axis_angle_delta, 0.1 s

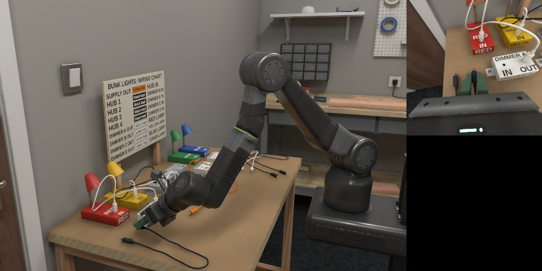R 612 385 37, 75 -6 -65, -11 -99 -4, 12. Base. Camera 81 1183 567, 37 -89 -27, -92 -38 -1

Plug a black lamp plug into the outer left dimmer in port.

position: 0.0 -0.3 2.7; rotation: 0.70 -0.09 -0.71 10.6; gripper: 0.0
base: 0.0 0.0 0.0
